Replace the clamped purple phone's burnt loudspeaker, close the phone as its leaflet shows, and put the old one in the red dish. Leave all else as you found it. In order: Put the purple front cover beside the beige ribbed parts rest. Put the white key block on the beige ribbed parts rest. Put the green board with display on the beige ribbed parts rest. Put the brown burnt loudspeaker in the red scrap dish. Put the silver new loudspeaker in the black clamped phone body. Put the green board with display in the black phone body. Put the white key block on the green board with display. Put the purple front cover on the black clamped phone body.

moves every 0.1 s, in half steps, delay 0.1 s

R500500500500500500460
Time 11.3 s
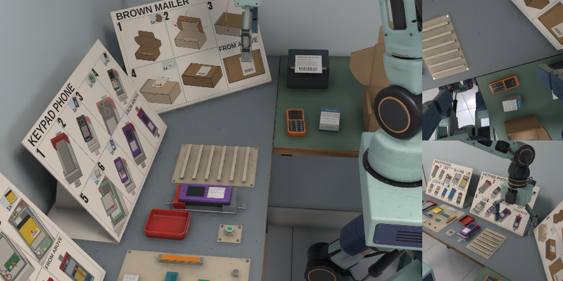C538 R515655546500600500515500599138e573559483

R496502489500500500460
R489506476500500500460
R477510453500500500460
R466516428500500500460
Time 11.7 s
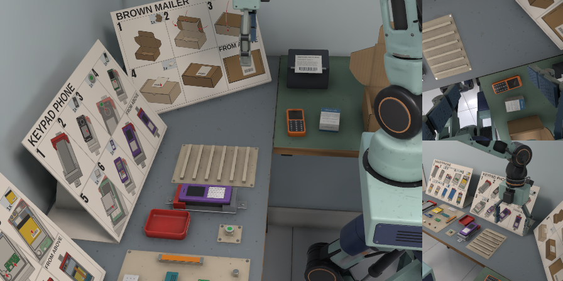C538 R514655542500600500516500599109e573559482

R458520412500500500468
R454522404
R453526401
R453528401
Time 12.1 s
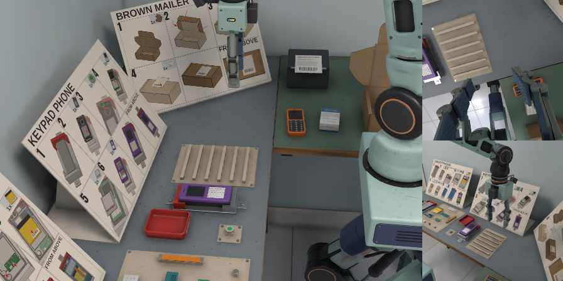C538 R505660523500600501515499599070e573557477

R453532403
R454534406
R454538404
R456542407
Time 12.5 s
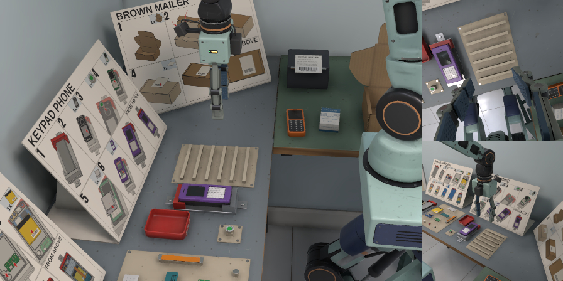C538 R495667501500600500516500599070e570558474

R459546413
R462550422
R470548439500500500500
R476546450
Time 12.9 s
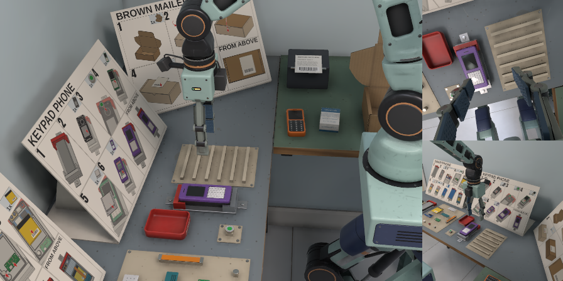C538 R487677483500600500516500599070e562560474

R484538467
R490532478
R494522489
R498510495
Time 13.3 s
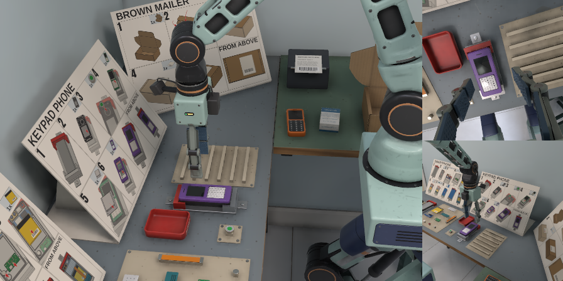C538 R483686476500600500516500599070e554563475

hold
R500500500
hold
hold
R503510493500498500492
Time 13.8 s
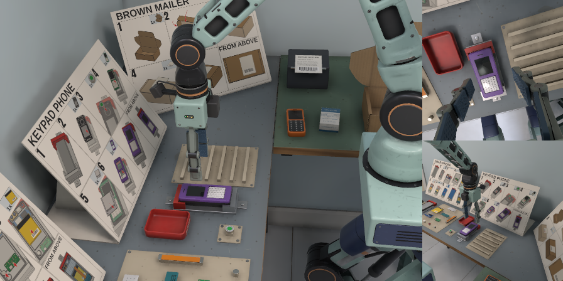C538 R483686476500600500516500599070e554563475

R506522485
R509538480500498500500
R510548482
R507550488500498500500
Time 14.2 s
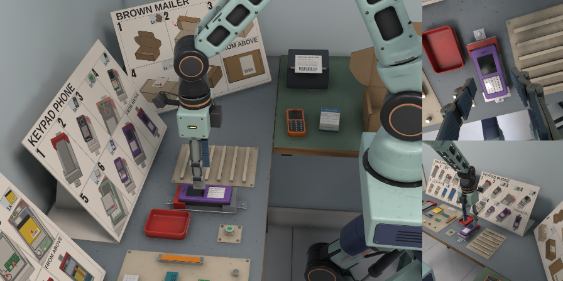C538 R485692473500600500514500599062e552564475

R505544493
R501532498
R500522500499498502500
R500512500
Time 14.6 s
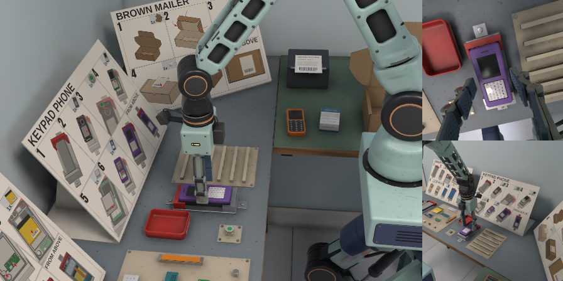C538 R486701472500600500513500599062e546566475

hold
hold
R500500500500500500476
hold
hold
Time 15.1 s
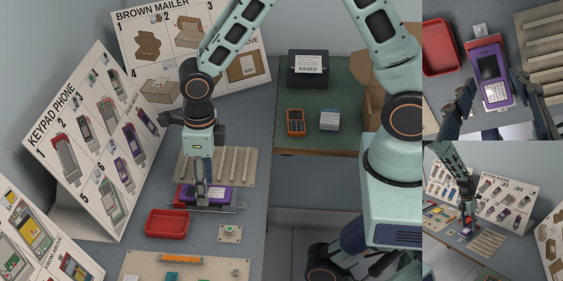C538 R486702471499600500513500599060e546567476

hold
hold
hold
hold
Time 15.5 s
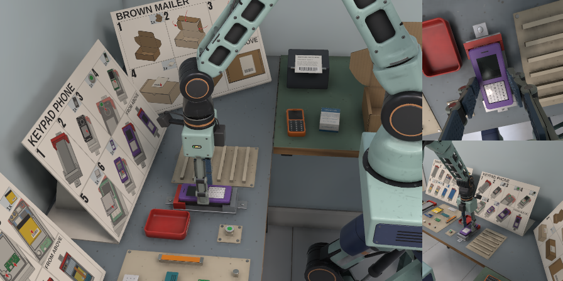C538 R486702471500600500513500599051e546567476

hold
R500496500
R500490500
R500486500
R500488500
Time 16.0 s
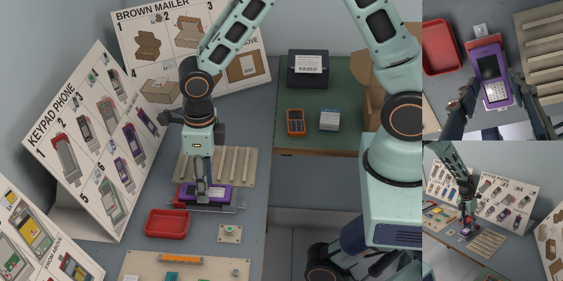C538 R486700471499600500513500599051e546566475

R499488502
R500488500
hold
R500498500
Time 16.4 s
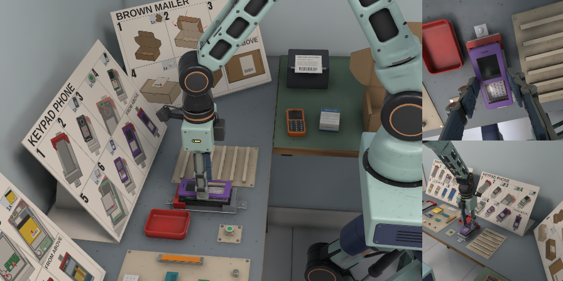C538 R486698471499600500513500599052e548565475

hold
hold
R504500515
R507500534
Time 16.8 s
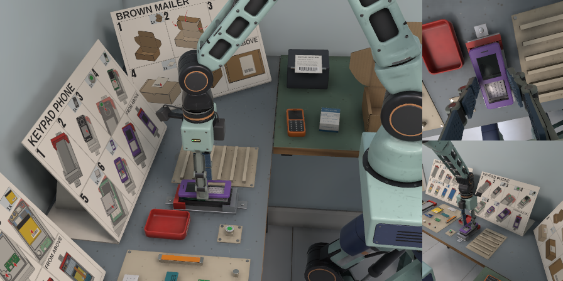C538 R486698472499600500513500599051e548565475

R513498560
R517498581e514500534
R521500596e516502539
R522502599e513504536
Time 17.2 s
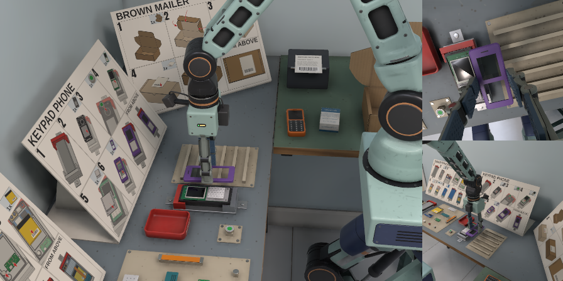C538 R488697486499600500513501599051e551565480

R522500595e512504533
R519502587503502499500e508506532
R515510570
R512520553
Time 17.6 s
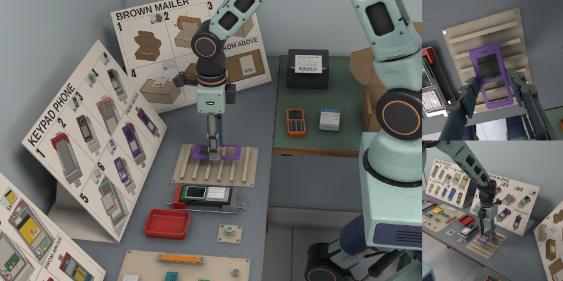C538 R493699508500600500513500599051e553567489

R508524532
R504524515
R500516504
R500508500
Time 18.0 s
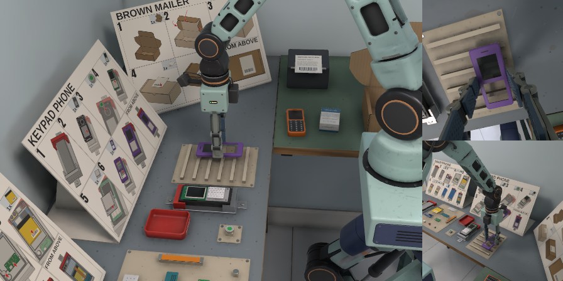C538 R494703512500600500513500599051e551568492

R500502500
hold
hold
R500504500498500504500
R503510499497500507500
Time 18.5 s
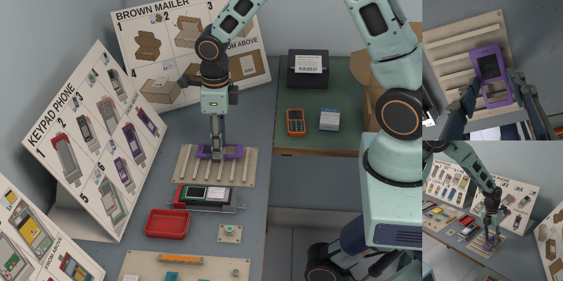C538 R494704513499600500513500599051e551569493

R503510499
R500506500
hold
R500502500500500500510
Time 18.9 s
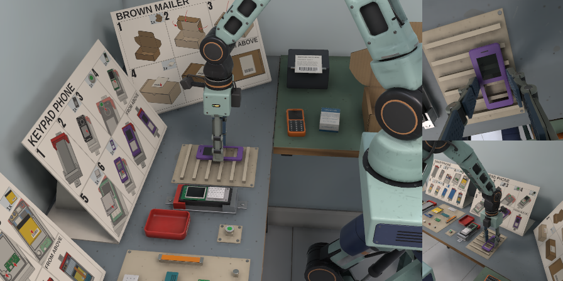C538 R494705512496600499513501599051e552569494

R500502500500500500507
hold
hold
hold
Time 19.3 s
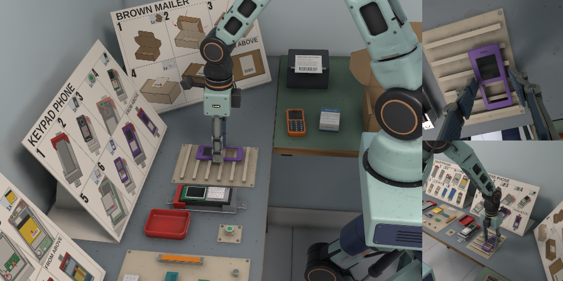C538 R494706512496600499513501599058e552569494

hold
R500488500
R499476497
R499466482
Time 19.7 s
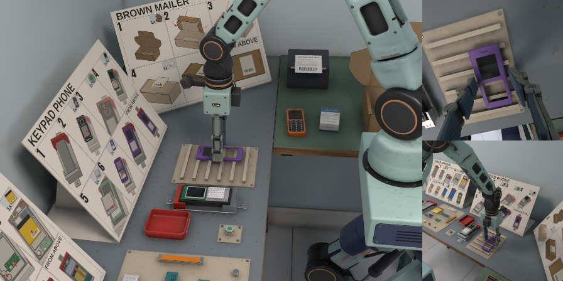C538 R494703512496600499514501599058e553568493

R497466462500500500484
R496476435501500498500
R494488414
R493496405499500497500
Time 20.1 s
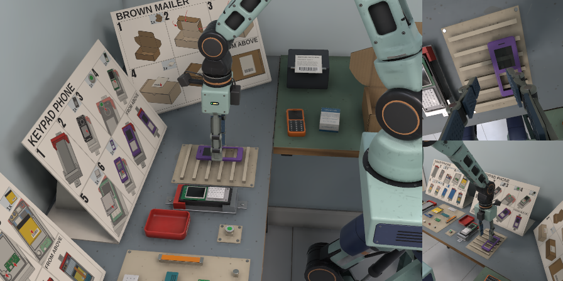C538 R493698502497600500514501599044e555565487

R493498405499500497500
R493500412
R494500423501498498500
R496498435
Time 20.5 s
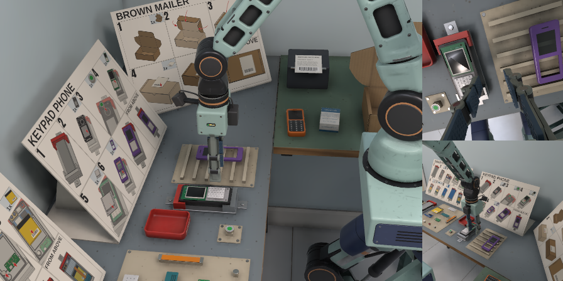C538 R492698482498600500513500599042e554563479

R497498446499500497500
R497500462
R498504475499500497500
R499504487
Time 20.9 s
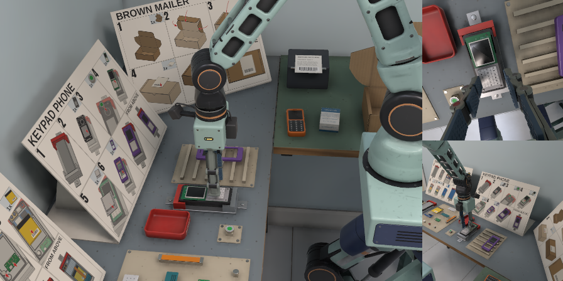C538 R492698471500600500513500599042e552563474

hold
R500502500
hold
hold
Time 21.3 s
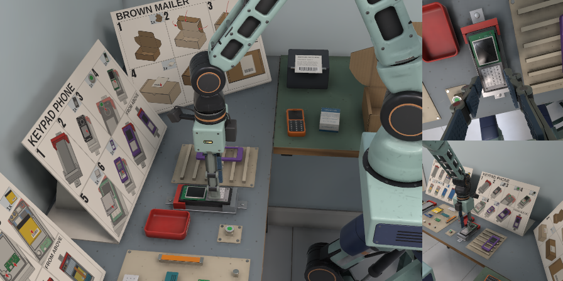C538 R492698470500600500513500599042e552564474

hold
R499508502
R499516502
R500516500
R500510500
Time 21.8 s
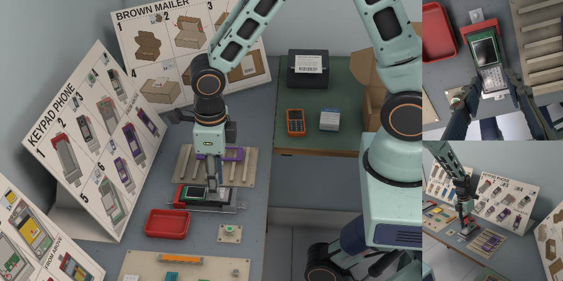C538 R492700471500600500513500599042e550564475

R500506500
hold
hold
R500500500500500500487
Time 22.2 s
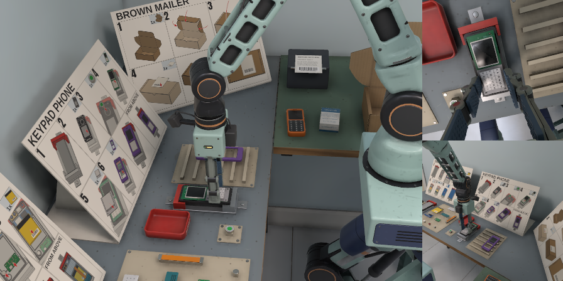C538 R492701471500600500513500599042e549565475

hold
hold
hold
hold
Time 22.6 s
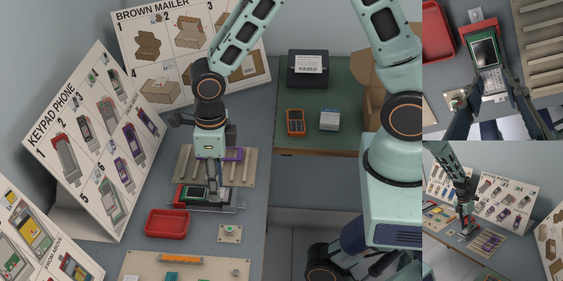C538 R492701471500600500513500599035e549565475

R500500500500500500492
hold
hold
R500486500
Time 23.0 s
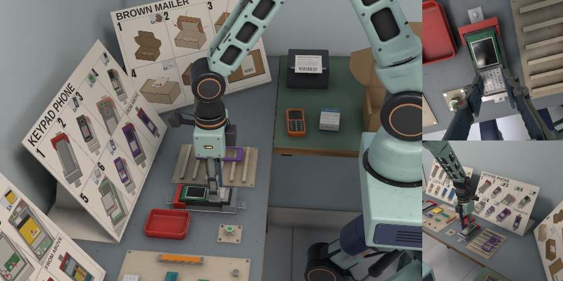C538 R492701471500600500513500599035e549565475

R503474503
R517478527
R533492556
R542500575
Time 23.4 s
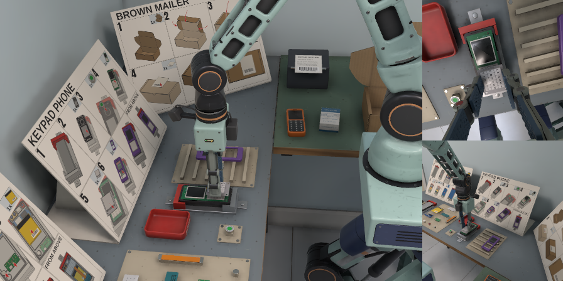C538 R493698473500600500513500599035e553563475

R544502576
R539510567
R530520552
R519526532
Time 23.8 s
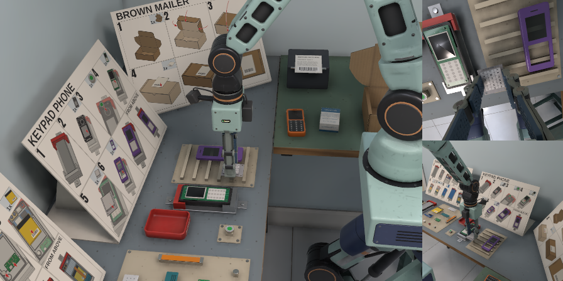C538 R502698489500600499513501599035e559562479

R507526514
R503518503
hold
R500500500
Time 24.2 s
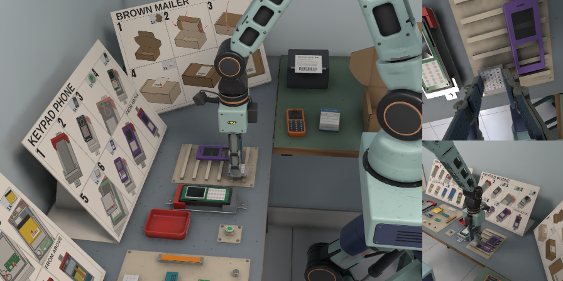C538 R504704493500600500513500599035e556563482

R500500500
hold
hold
R500506500
R500512500499500502500
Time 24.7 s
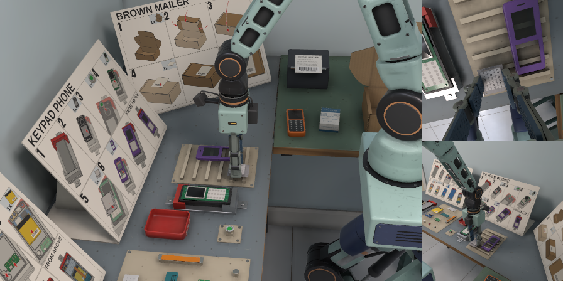C538 R504704493500600500513500599035e556564482

R500512500
R500506500
hold
R498502499500500500510
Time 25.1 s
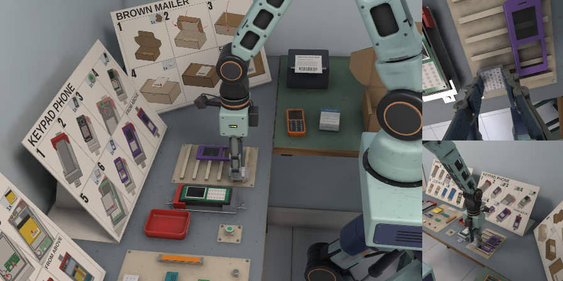C538 R504706493500600500513500599035e555564483

R500502500500500500505
R500500500
hold
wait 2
R500488500
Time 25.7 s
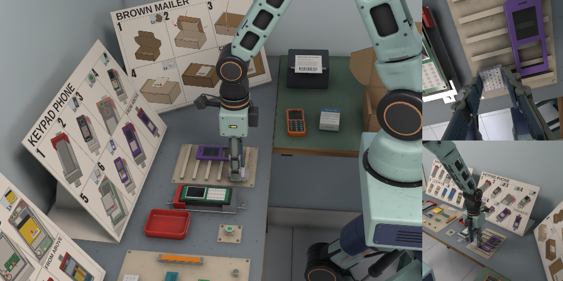C538 R504706493500600500513500599040e555564483

R499476497
R490466489
R475464478
R455474459
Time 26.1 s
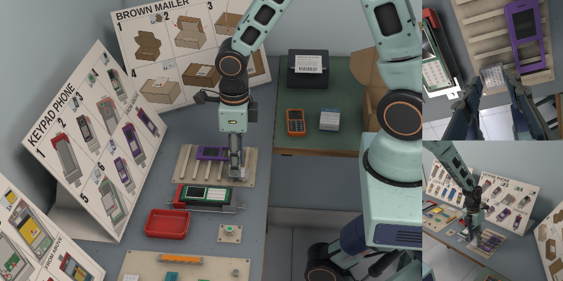C538 R503700492499600500513500599040e558562480

R440490443
R439498441
R442500447
R453500458e470514498
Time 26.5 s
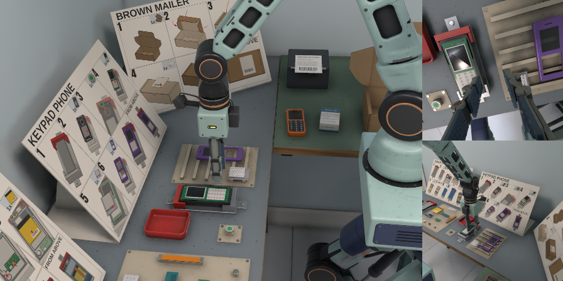C538 R492698481500600500513500599040e553564478

R461500464e474512500
R473502473e481508498
R480502480
R491504492
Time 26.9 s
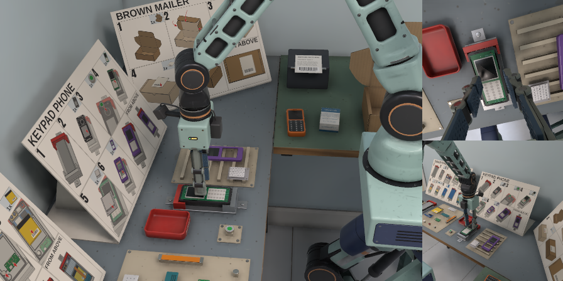C538 R483698472500600500513500599040e546567477

R496504498
hold
hold
hold
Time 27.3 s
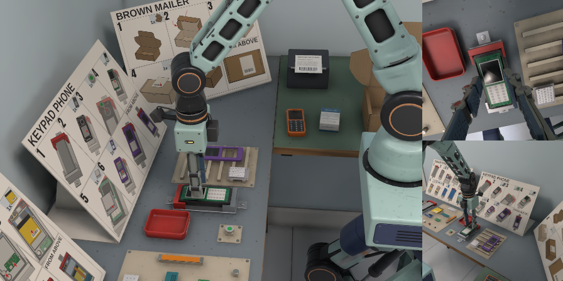C538 R482699472500600500513500599040e545567477

R502508501
R502516501502500501500
R500516500
R501512498
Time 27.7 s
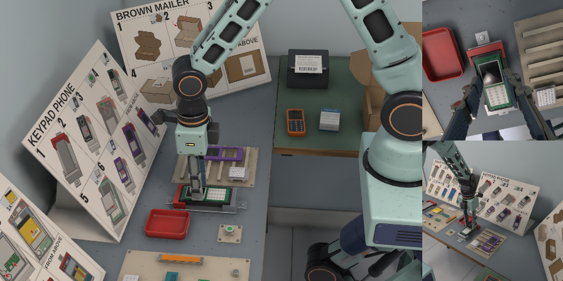C538 R482701472499600500513500599040e545568477

R500506500
hold
R500502500501500498489
hold
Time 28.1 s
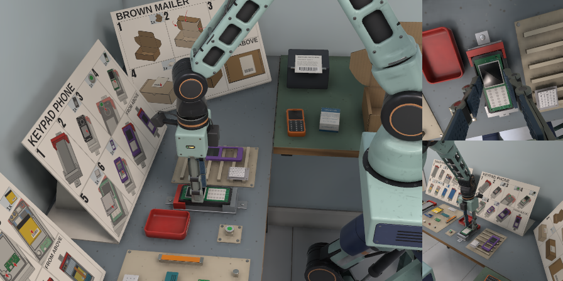C538 R482702472500600500513500599039e544568477

R500502500500500500500
hold
hold
R500502500500500500492
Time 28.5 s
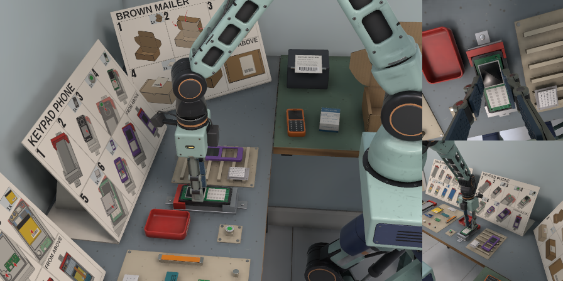C538 R482702472500600500513500599035e544568477

hold
hold
R500488500
R500478504
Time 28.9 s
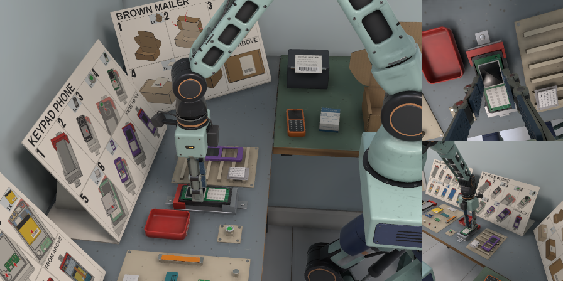C538 R482702472500600500513500599035e543568477

R497478532
R495486561
R492494579
R492500584
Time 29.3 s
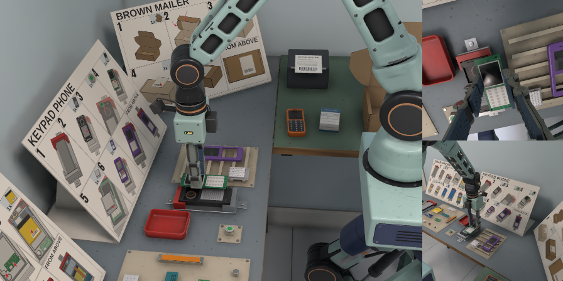C538 R482698481500600500513500599035e546567479

R494510574
R497520557
R496524535
R497526516
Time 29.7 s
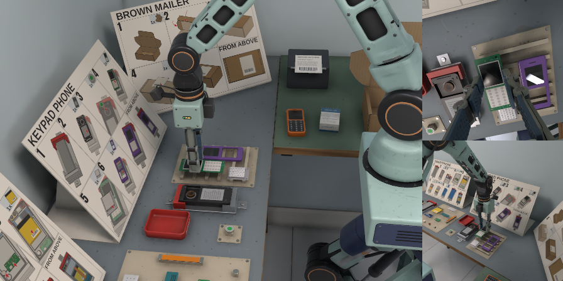C538 R480701496500600500513500599035e544571487

R499518506
R500508500
hold
R500500500
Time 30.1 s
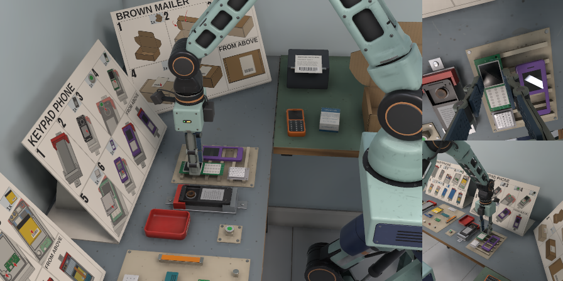C538 R480704496500600500513500599035e542572487

hold
hold
R500506500
R500512500
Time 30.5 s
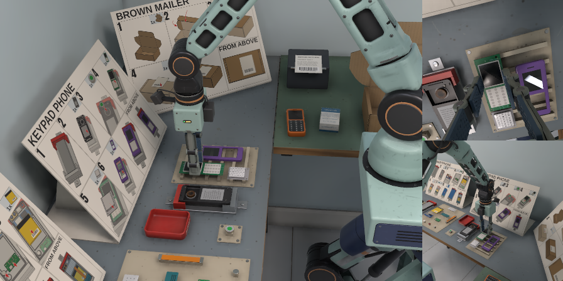C538 R480704496500600500513500599035e542572487

R500512500
R500506500
hold
R500502500500500500510
